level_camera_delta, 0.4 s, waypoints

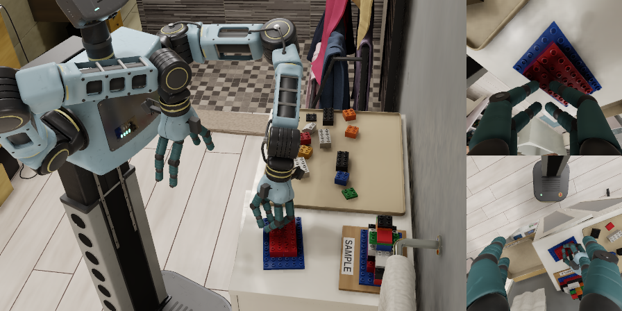R -167 777 918, 0 100 0, 55 0 83, 112, tips 19 -66 131, 19 66 131, -19 66 131, -19 -66 131. L 5 1011 940, -18 97 -18, 69 -1 -73, 14, tips 18 15 131, 19 -15 131, -19 -11 129, -19 9 129. Base. Camera 1062, -5 64 76, 100 8 0

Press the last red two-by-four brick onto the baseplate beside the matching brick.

R500500500 L498518500500500500486t500493497i500511496m500506498r500495498 B500500500
